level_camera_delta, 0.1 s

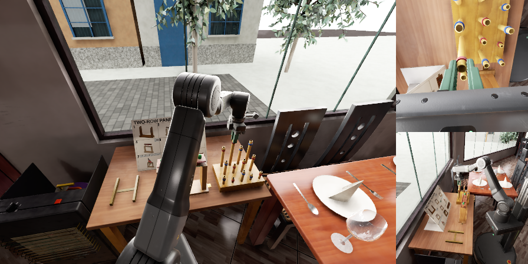R 192 524 654, 0 100 0, 17 0 -99, 15. Base. Camera 766, 0 59 81, 100 0 0

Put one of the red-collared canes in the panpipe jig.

R500495500500500499494 B500500500
